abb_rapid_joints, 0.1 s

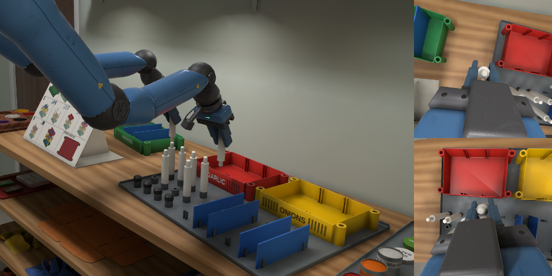R joints -7 35 68 -1 -71 1, 747 -134 171, 53 6 -85, 11 -99 0, 25. L joints -7 46 47 0 -61 1, 798 130 173, 53 -5 -85, -10 -100 0, 24. Torso joints 801. Base. Camera -204 -957 527, 71 66 -27, 69 -72 6
T_ROB_R: MoveAbsJ [-7.4,34.7,67.8,-0.7,-70.6,1.3], vmax, fine, tool0;
T_ROB_R: g_MoveTo 24.6;
T_ROB_L: MoveAbsJ [-6.7,46.0,47.4,-0.3,-61.4,1.2], vmax, fine, tool0;
T_ROB_L: g_MoveTo 24.5;
Set_torso [800.8];
Set_base [0.0,0.0,0.0];

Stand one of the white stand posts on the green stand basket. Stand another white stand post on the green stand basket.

T_ROB_R: MoveAbsJ [-7.8,35.2,66.8,-1.1,-70.2,1.7], vmax, fine, tool0;
T_ROB_R: g_MoveTo 0.0;
T_ROB_L: MoveAbsJ [-6.3,46.5,46.1,0.1,-60.7,0.7], vmax, fine, tool0;
T_ROB_L: g_MoveTo 0.0;
Set_base [8.8,16.5,-0.1];
